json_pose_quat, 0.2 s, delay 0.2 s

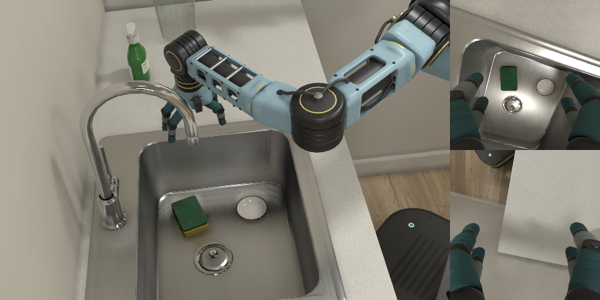R 568 -21 1119, 0 0 -100, 50 87 0, 112, tips 19 -66 131, 19 66 131, -19 66 131, -19 -66 131. L 447 489 991, 14 -9 -99, -46 -89 2, 105, tips 18 60 131, 19 -61 131, -19 -60 131, -19 60 131. Camera -325 1186 1913, 50 -51 -70, -76 -64 -8
{"right": {"position": [0.568, -0.021, 1.119], "rotation": [0.002, -0.258, -0.966, 0.000], "gripper": 0.112, "thumb": [0.019, -0.066, 0.131], "index": [0.019, 0.066, 0.131], "middle": [-0.019, 0.066, 0.131], "ring": [-0.019, -0.066, 0.131]}, "left": {"position": [0.447, 0.489, 0.991], "rotation": [0.029, 0.968, -0.234, 0.081], "gripper": 0.105, "thumb": [0.018, 0.060, 0.131], "index": [0.019, -0.061, 0.131], "middle": [-0.019, -0.060, 0.131], "ring": [-0.019, 0.060, 0.131]}}

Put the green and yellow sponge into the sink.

{"done": true}
